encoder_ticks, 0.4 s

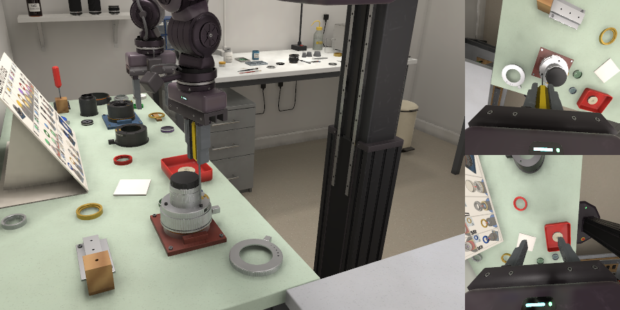R joints 88 49 -115 114 -66 -13 63, 386 -199 181, 0 0 -100, -100 1 0, 62. L joints 81 38 -107 110 -71 -14 -5, 390 135 178, 0 0 -100, 26 -97 0, 20. Torso joints 919. Base. Camera 611 774 471, -38 -84 -40, -91 41 1
3045,2606,741,3347,1299,1905,2770,62,2971,2485,831,3294,1243,1889,1988,20,919,0,0,2048

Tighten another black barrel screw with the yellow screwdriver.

3048,2607,743,3350,1296,1907,2771,62,2950,2497,858,3301,1224,1873,2604,0,917,0,0,2048
